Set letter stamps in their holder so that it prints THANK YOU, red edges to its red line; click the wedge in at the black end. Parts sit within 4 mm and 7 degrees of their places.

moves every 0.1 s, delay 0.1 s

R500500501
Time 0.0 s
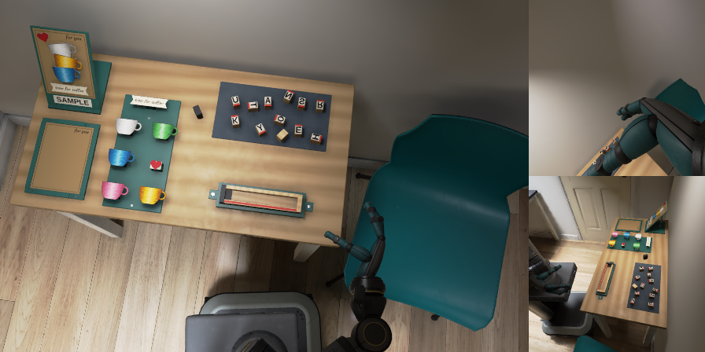C575 R543743295442515580581511557080t513490603i518589604m503590605e482737201

R500498501
R500493501e500493500
R501486501e500485500
R501478501e500477500
R501472501e500474500
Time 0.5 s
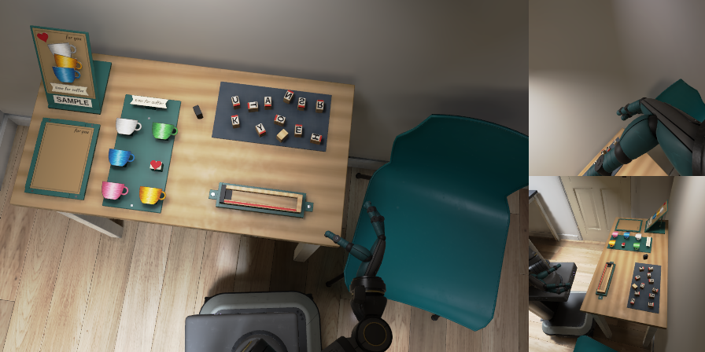C575 R543740295442515580581510557080t513490603i518589604m503590605e482733201

R500468501e500473500
R500468501e500473500
R500470501e500473500
R500473501e500473500
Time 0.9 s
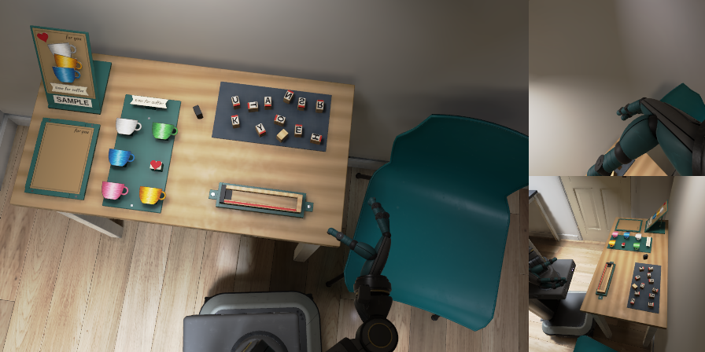C575 R543729295442515580581510557080t513490603i518589604m503590605e482724201

R500474501e500473500
R501474501e500473500
R501474501e500473500
R501474501e500473500
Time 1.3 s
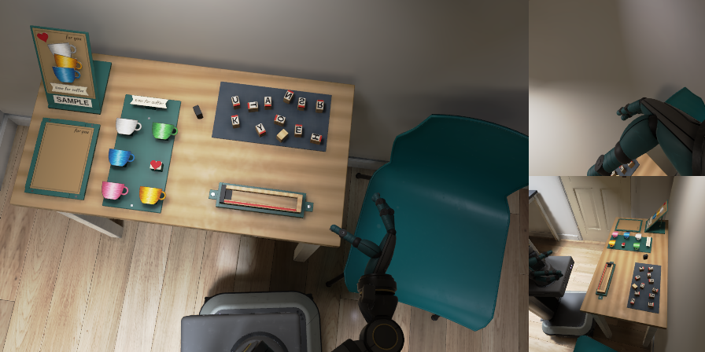C575 R543720295442515580581510557080t513490603i518589604m503590605e482715201

R500473501e500473500
R500473501e500473500
R500474501e500473500
R501478501e500473500
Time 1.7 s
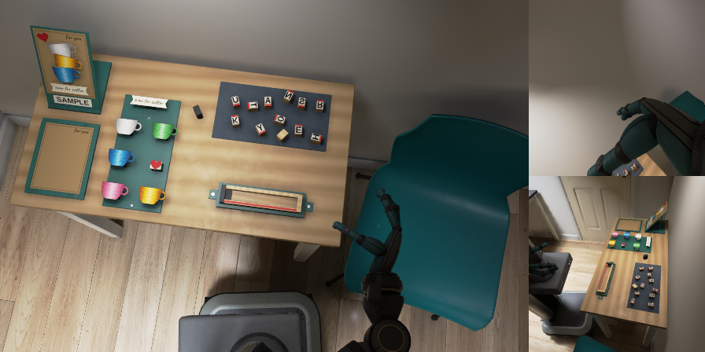C575 R543712295442515580581510557080t513490603i518589604m503590605e482706201

R501484501e500477500
hold
hold
hold
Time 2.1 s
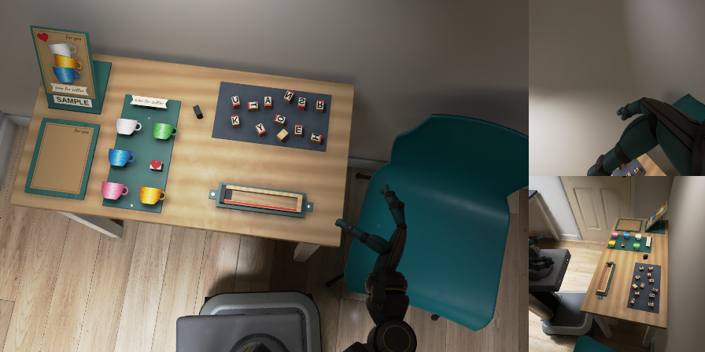C575 R543707295442515580581510557080t513490603i518589604m503590605e482700201

hold
B503504496
B511513487
B522526475
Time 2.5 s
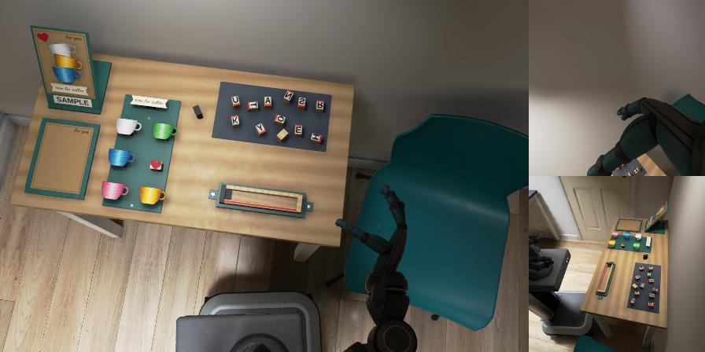C575 R544707294443515581582511556080t513490603i518589604m503590605e480700203

B531536466
B535540461
B534539462
B528533468
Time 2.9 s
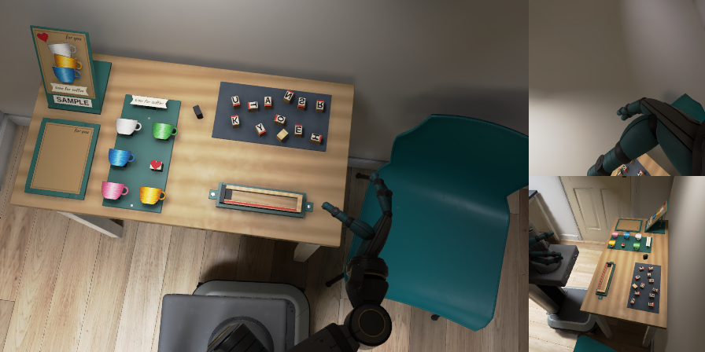C575 R536707304452515586588510547080t513490603i518589604m503590605e464700218

B518522479
B508509491
R504499498
hold
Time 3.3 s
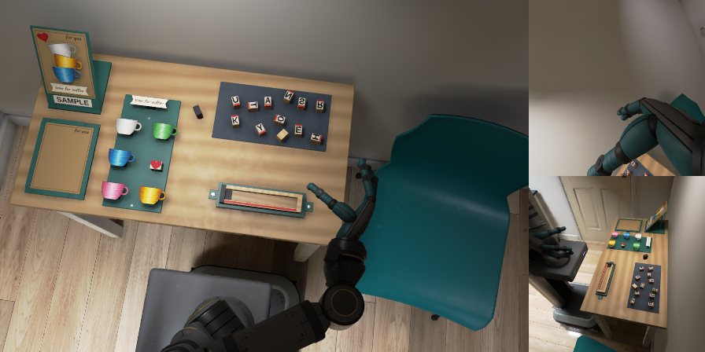C575 R534707307455515588589511544080t513490603i518589604m503590605e459700224

hold
hold
hold
hold
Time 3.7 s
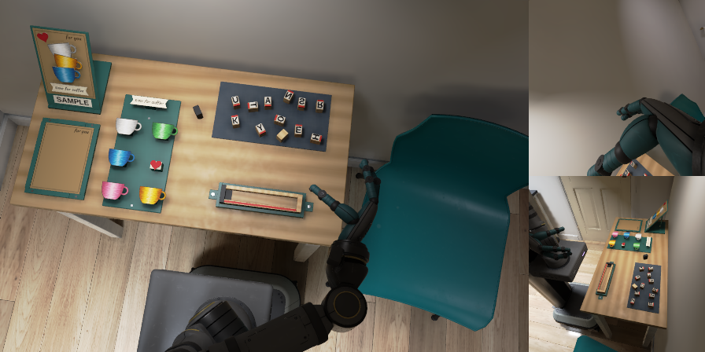C575 R534706307455515588589510544080t513490603i518589604m503590605e459700224

hold
Ri499500500m500493500
Ri497500500m500474495
Ri496500500m501455478
Ri496500500m502457461
Rm501474464
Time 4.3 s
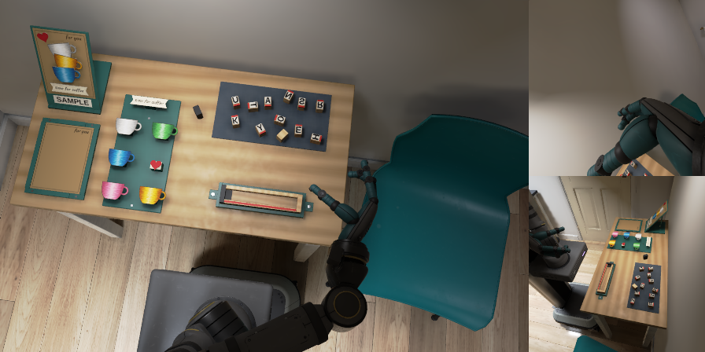C575 R534706307455515588589510544062t513490603i514588604m504541577e459700224

Rm500492482
Rm501498492
hold
hold
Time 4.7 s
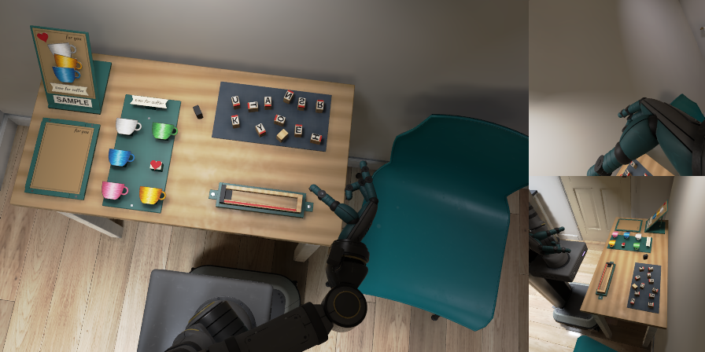C575 R534706307455515588589510544060t513489603i513588604m505537564e459700224

R502503505499500501500m500500499
R505509514498501502500
R508519527495502505500e517494504
R510531542493503506500e527492507
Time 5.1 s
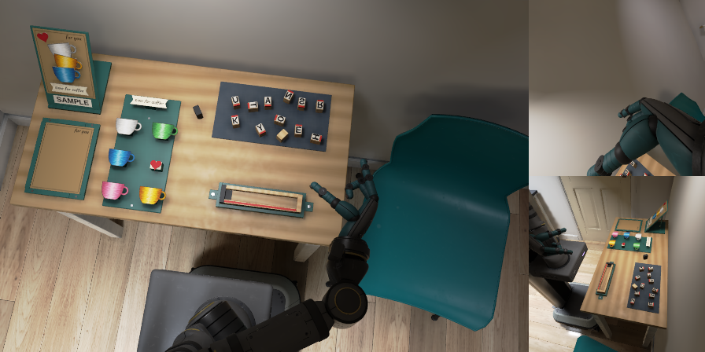C575 R536710313456516588589515542060t513489603i513588604m505537563e461699225

R508544557489504508500e535490513
R502557570486504507500e539489523
R492569579482505506500e540490533
R479580583480505502500e537492543
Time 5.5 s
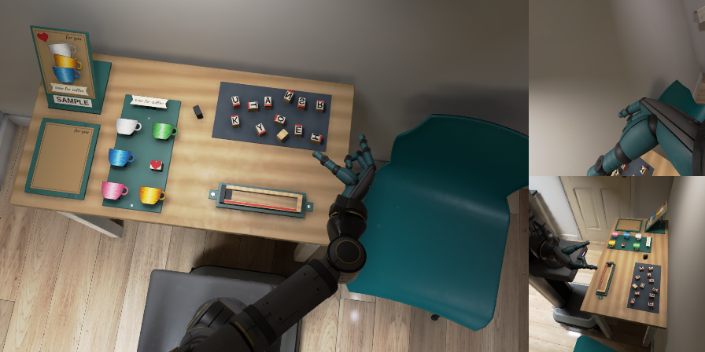C575 R537726332457525587589527536060t513489603i513588604m505537563e474695231

R464588581478505498500e530496552
R450591575478504493500
R439590565479503488500
R432585552482502484500e496510562
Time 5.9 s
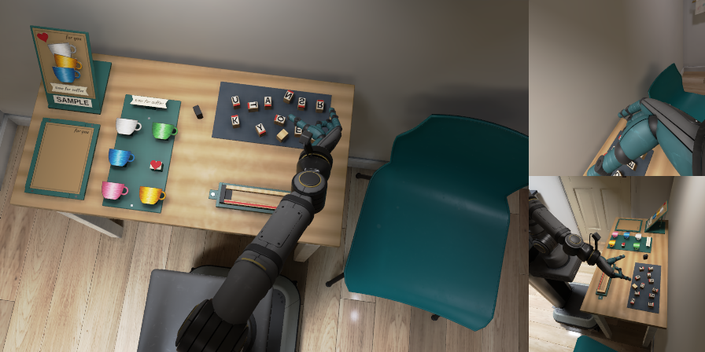C575 R523757358463548580592530525060t513489603i513588604m505537563e482695250

R429577539485501481500e485513558
R431565527489499480500e476515551
R437553517492498480500e472516541
R447541510495497483500e473515531
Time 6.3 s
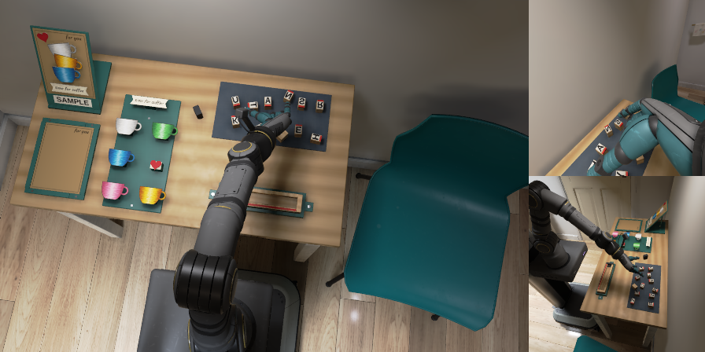C575 R498783369477568570597510522060t513489603i513588604m505537563e477699268

R459529505498497486500e477513522
R473518502499498491500
R486509501
R495503500500499498500
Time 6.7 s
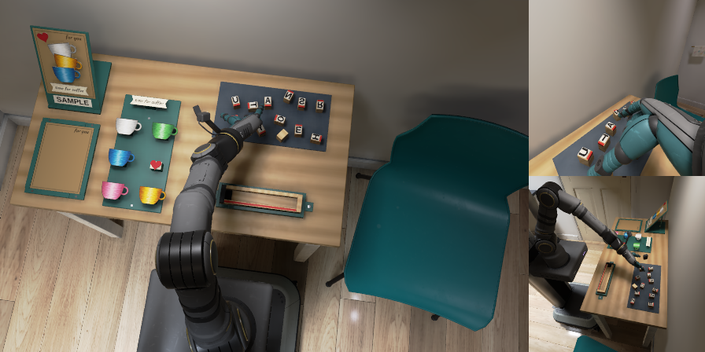C575 R489789370483571569597500524060t513489603i513588604m505537563e470703274

hold
hold
hold
hold
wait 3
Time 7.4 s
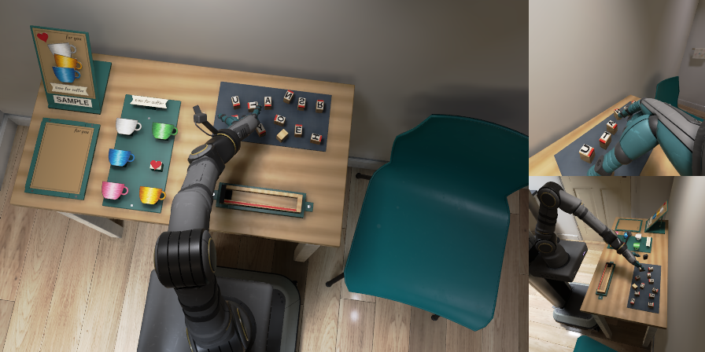C575 R489789370483571569597500524060t513489603i513588604m505537563e470703274

hold
R502500502500496500500t500504501i500496501
R503501503500491500500t500510501i500490501
R505502505500485500500t500512501i500488501
R505503506500480500500t500513500i500491499
R506505507499477500500t500512500i500492499
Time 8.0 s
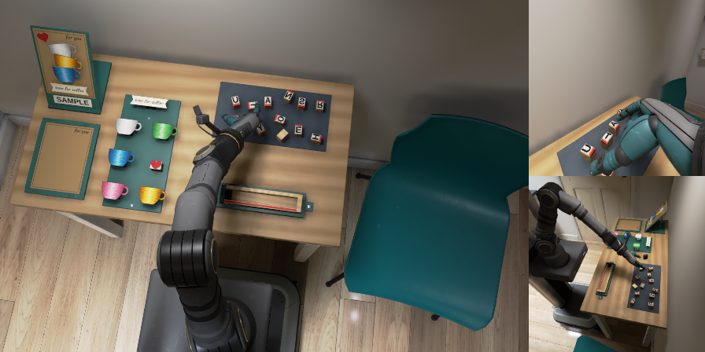C575 R490790372474571566593499538041t513502605i513575606m505537563e473703275

R506506509499476500500t500512500i500490500
R506507510499476500500t500505500i500495500
R505507511499475500500t501519497i501481497m500500498
R505506511500475500500t500502500i500497500m500500499
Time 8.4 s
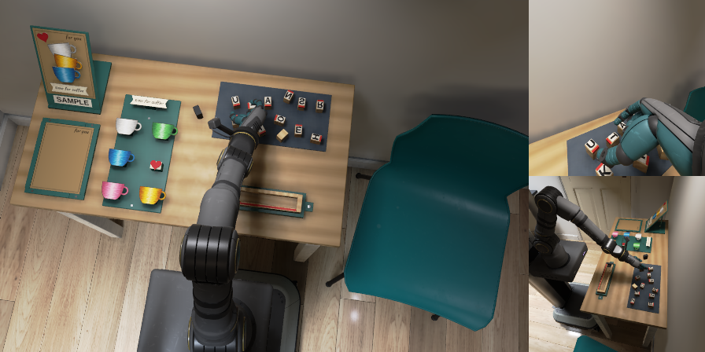C575 R491792374459571557581500559027t513512605i513566605m505537563e485705277

R505506511500475500500t500502500i500498500
R505506512500475501500i499504501m500500501
R504507511500475501500
R504507511500476500500
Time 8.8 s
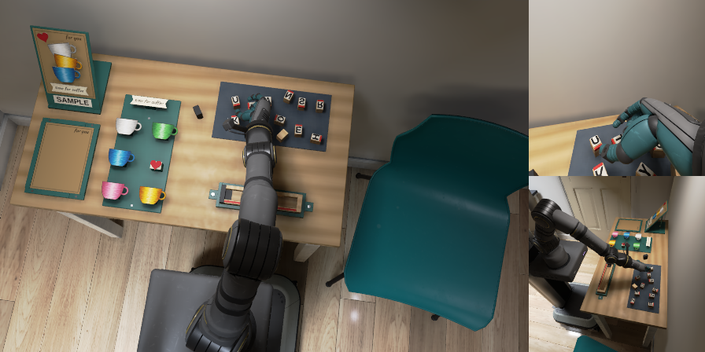C575 R491795377444572541560501580020t513516604i513562605m505537562e506712278

R505503512501478500500e593579482
R508499514502479500500e583599481
R510497514503479500500e560606487
R509500513502477500500
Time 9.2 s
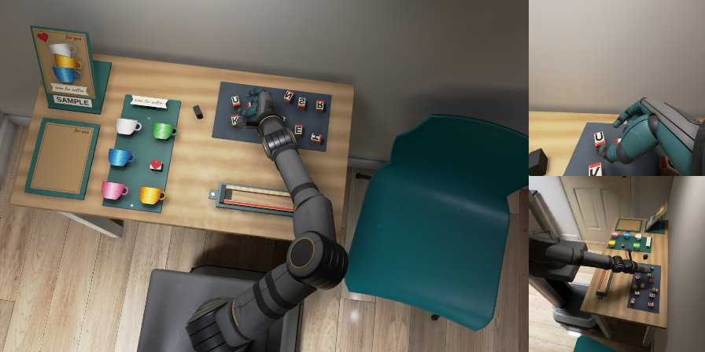C575 R492797380436572525538501593021t513516604i513562605m505537562e533740272

R507504512501476500500
R504506512500476501500
R502507512500475501500
R502507511500475501500
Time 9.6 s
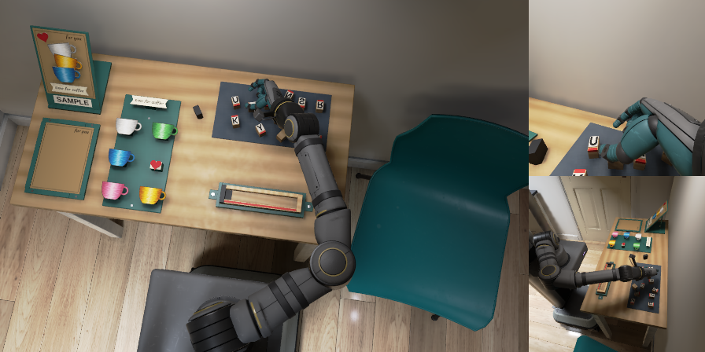C575 R494798384431572508512501599021t513516604i513562605m505537562e534762278

R501507510500475500500
R501505508500478500500
R500503506500482500500
R500502503500488500500
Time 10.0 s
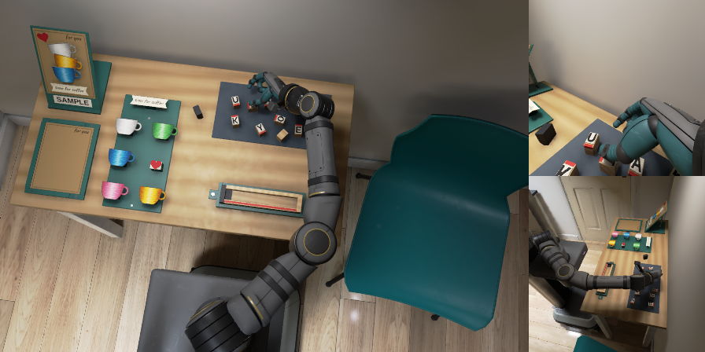C575 R495800387431572488484501599021t513516604i513562605m505537562e523766290

hold
hold
R501499500
hold
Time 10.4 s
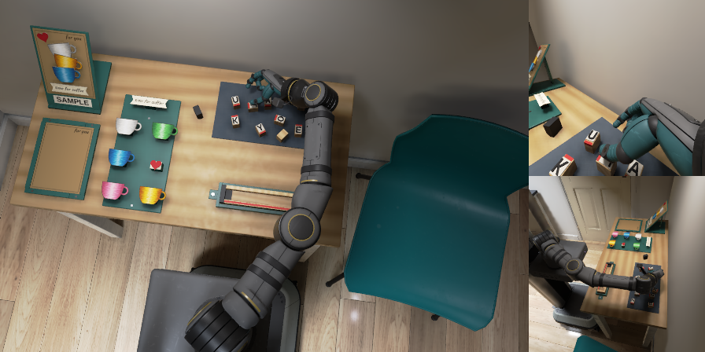C575 R495801387432572483476501597021t513516604i513562605m505537562e519766294

hold
hold
R487500497501500500500
R476502495
R472504493501499499500
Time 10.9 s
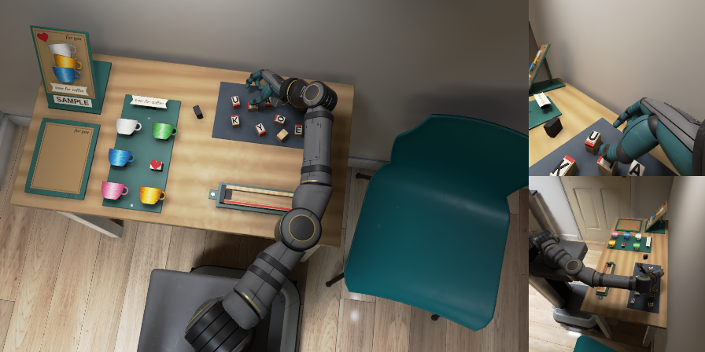C575 R492801387432572483476500597021t513516604i513562605m505537562e521767292

R477507494
R486510496
R493513498
R498514499e499511498
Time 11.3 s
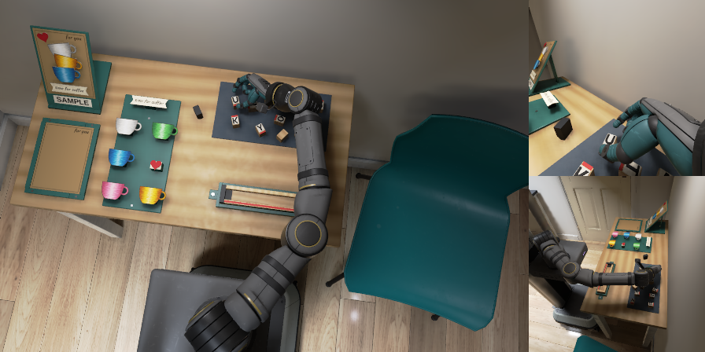C575 R486804385433572483475500597021t513516604i513562605m505537562e523768290

R500513500t500503500i500497500
R501510500t500505500i500495500
R501506500i500495500
Rt500504500i500495500
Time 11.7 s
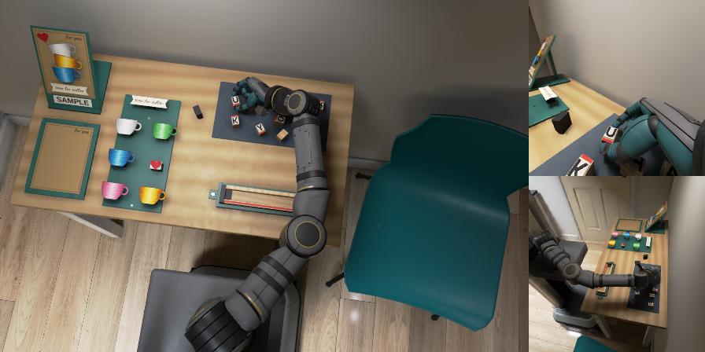C575 R486808385433572483475500597015t513520604i513558605m505537562e522771290

Rt499504500i500495500
R500500500t499500500i500498500
Rt500505499i501494498m500500499
Rt501510498i502489497m500500497
Rt501513496i502487496
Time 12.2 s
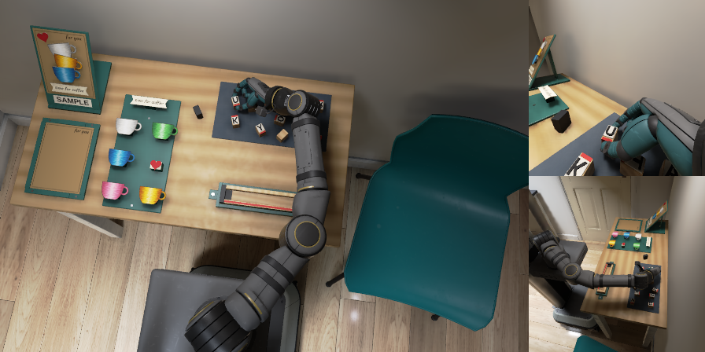C575 R486808385433572483475500597012t513521604i513556605m505537561e522771290

Rm500500497
Rt501514496i501487496m500500497
hold
R499499500i502487496m500500497
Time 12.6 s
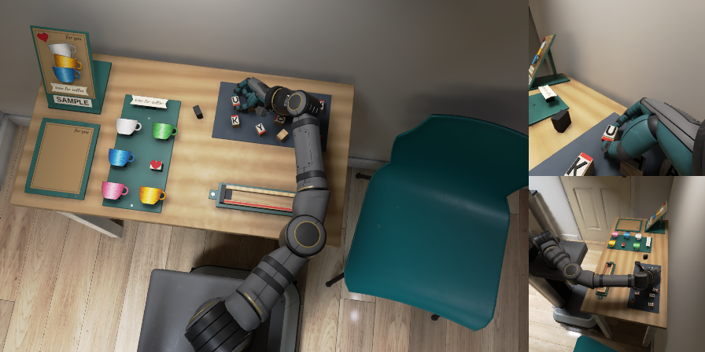C575 R486808385433572483475500597011t513522604i512555605m505537557e522771290

hold
hold
R500500500m500500498
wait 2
R500488500m500501498
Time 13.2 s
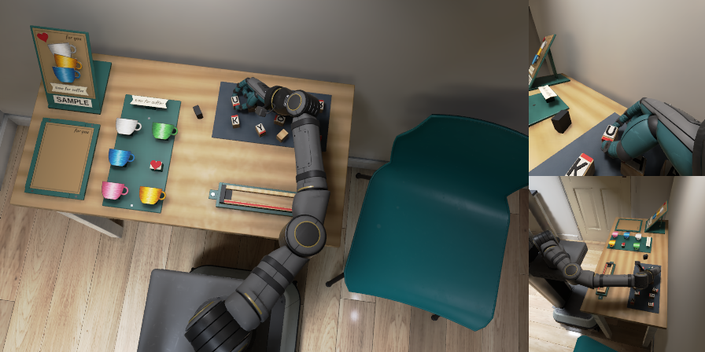C575 R485808385433572483475500597011t513522604i513555605m506537554e522771290

R500476499
R500467494500502500500
R501467487500504500500
R501476475500506500500
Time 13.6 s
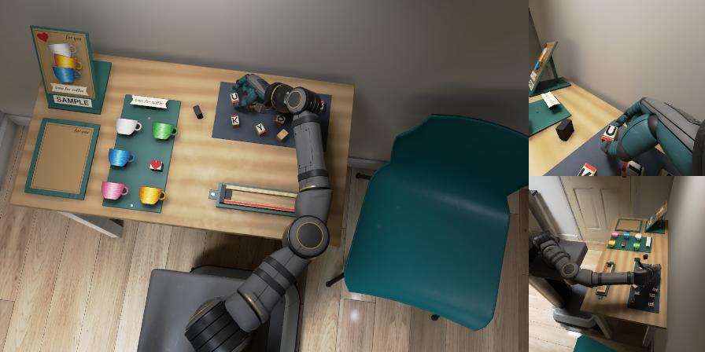C575 R485799384433573485477500597012t513522604i513555605m506538553e526766288

R501486464500508500500e535492456
R501494452500509501500
R500498443500509501500
R500499437500509501500
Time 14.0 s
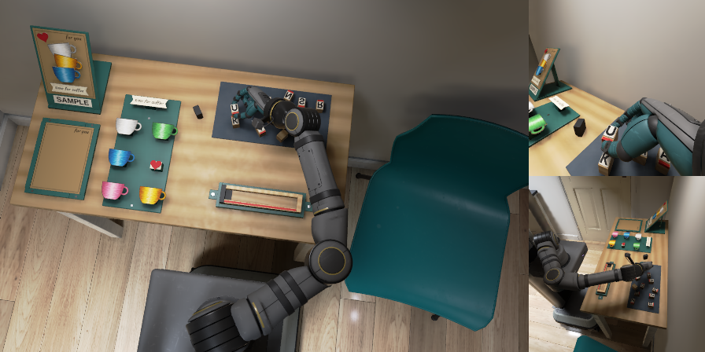C575 R486796370432572492488499599012t513522604i513555605m506538553e538763271

R499500435499508500500e523485434
R499500435499508500500
R499500436499508500500
R499500436500509500500
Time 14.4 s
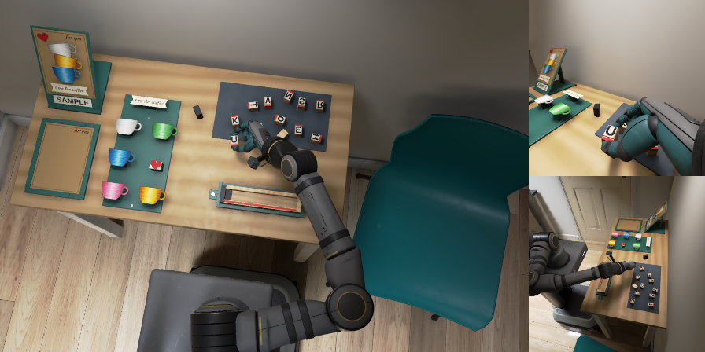C575 R485796346431573500500499600012t513522604i513555605m506538553e544757248

R499500437500509500500e496479431
R499500442499509500500
R499501450499508501500
R500500463499507500500
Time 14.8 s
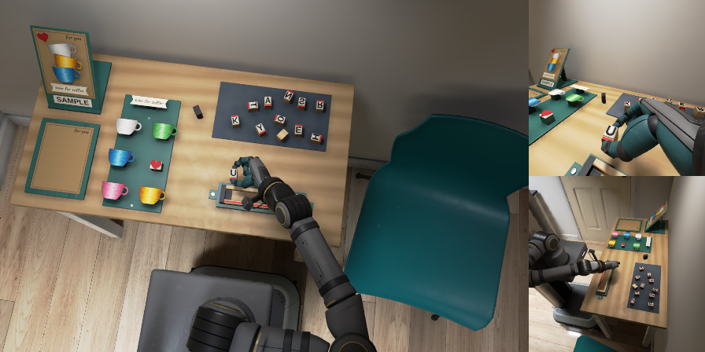C575 R485796329431572507510499600012t513522604i513555605m506538553e541749226

R500500475499505500500
R500500486499503500500
hold
hold
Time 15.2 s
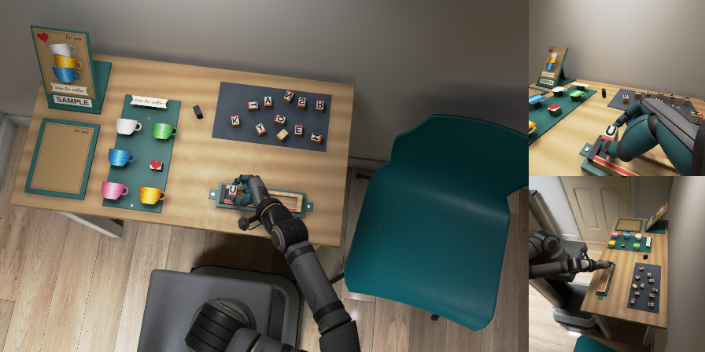C575 R485796322432572510515500599012t513522604i513555605m506538553e538746218

hold
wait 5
R500500502
hold
hold
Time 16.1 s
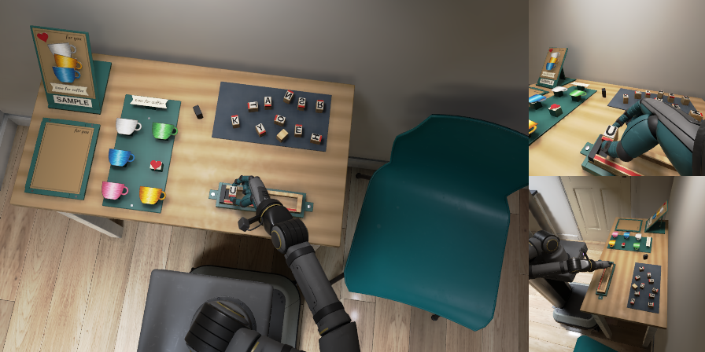C575 R485796322432572510515500599012t513522604i513555605m506538553e538746218

hold
hold
R501507501t502513497
R502514501
R502519501
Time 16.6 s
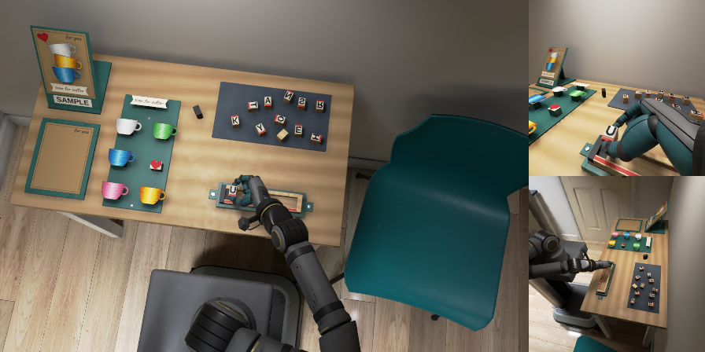C575 R485798322432572510515500599012t513522604i513555605m506538553e538746219

R502519501
R501516501
R500512501t501510498i501490498e502504504
R500507501t500503499i500497499
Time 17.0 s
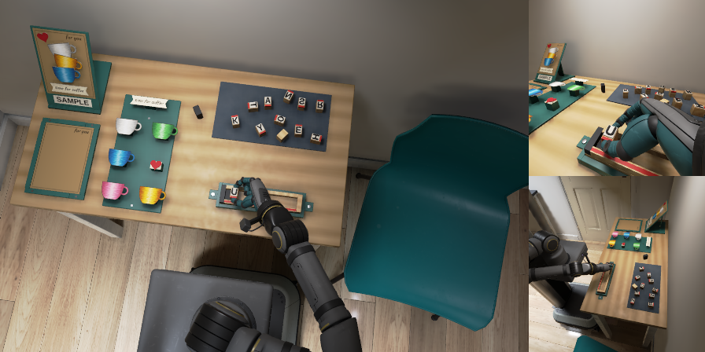C575 R485803322432572510514500599012t514522604i513555605m506538553e539748221

Rt500499500i500501500
Rt500499500i500501500
Rt500498500i500502500
Rt500498500i500502500
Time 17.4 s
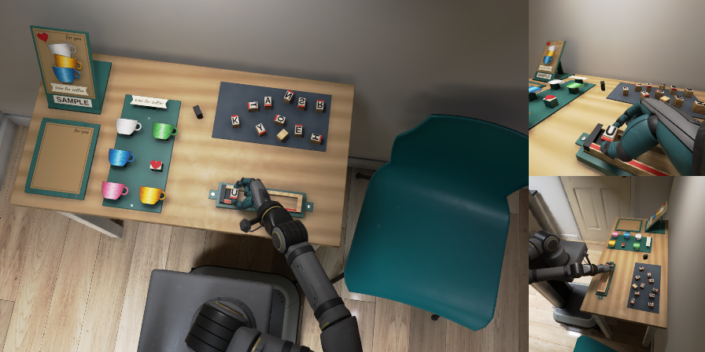C575 R485804322432572510515500599015t514520604i512557605m506538552e539748221

Rt500496500i500504500
Rt500497500m500500501
Rt500498500m500499505
hold
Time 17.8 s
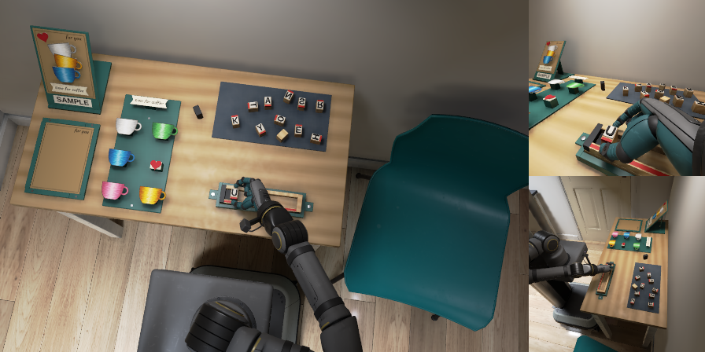C575 R485804322432572510515500599020t513517604i512561605m506538553e539748221

Ri500501500m500500505
Rt499500500m500500505
Rm500500505
hold
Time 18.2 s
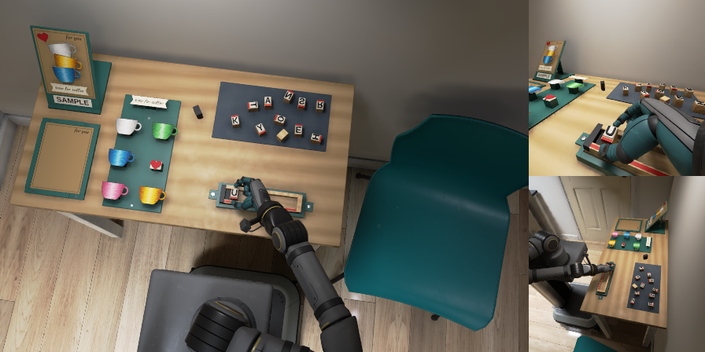C575 R485804322432572510515500599020t513516604i512562605m506537560e539748221

hold
R500488500
R501478502500501500500
R508475512500505500500
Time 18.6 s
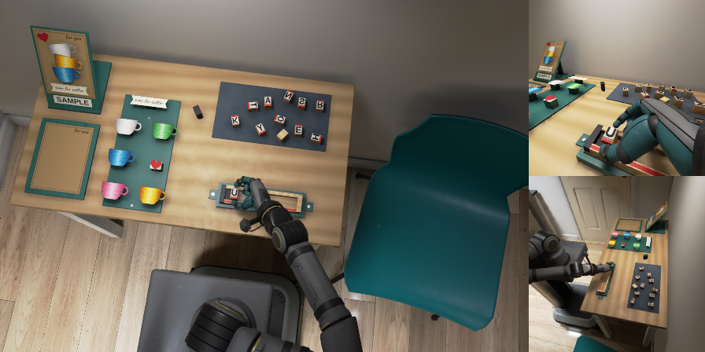C575 R485801322432572510515500599020t512516604i512562605m506537562e539747220

R515481522500509499500
R517490524500512499500
R513496520500514499500e489454521
R508499515500514500500e476434529
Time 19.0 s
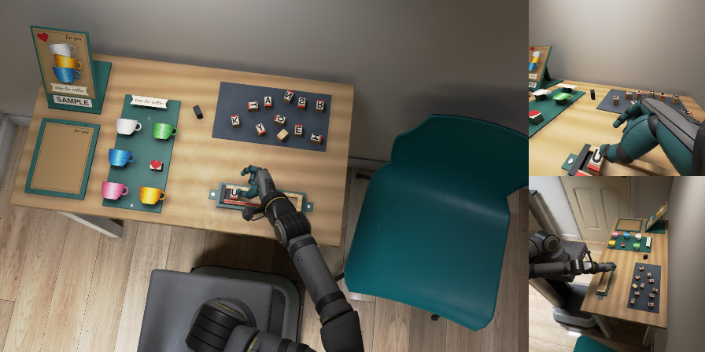C575 R491797330435573519529500596020t512516604i512562605m506537562e537737225

R505500512500514500500e454413544
R506500514500515500500e436410555
R508499516500517499500
R510498519500520499500
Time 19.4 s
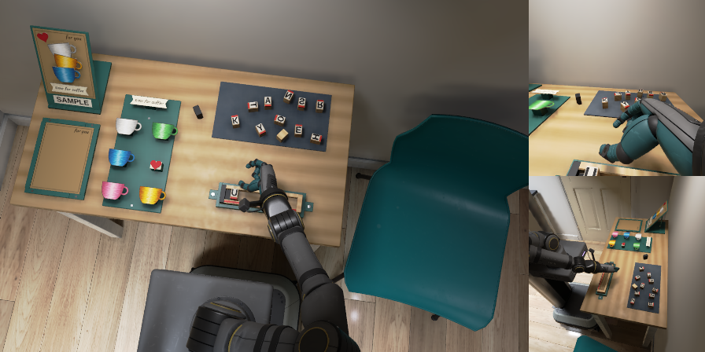C575 R493797335439573530545501589020t512516604i512562605m506537562e521710241

R511498521500522498500
R510498522500524498500
R510498522500525498500
R508498521500526498500
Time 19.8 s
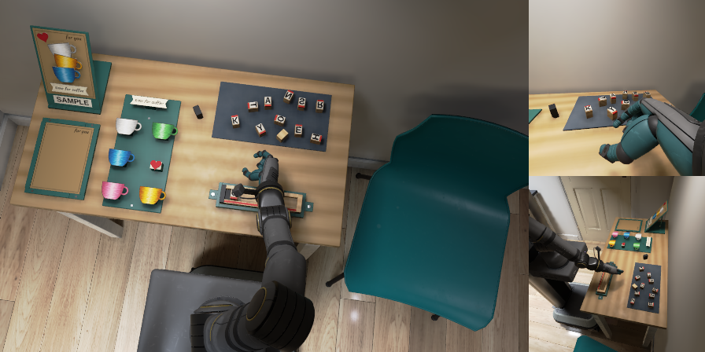C575 R496796342448574543565501576020t512516604i512562605m506537562e503700254

R508498519500526499500
R506499516499526499500
R506500512499526499500
R506500509499526499500
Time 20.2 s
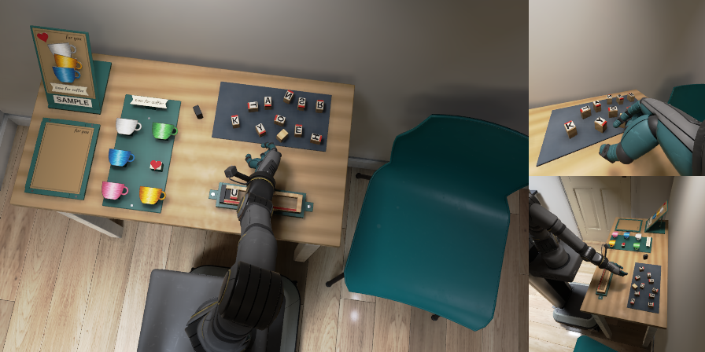C575 R499796348467575558586500550020t512516604i512562605m506537562e494699261

R506501506498526500500
R508501507498526500500
R509501509498526500500
R510501512499526500500
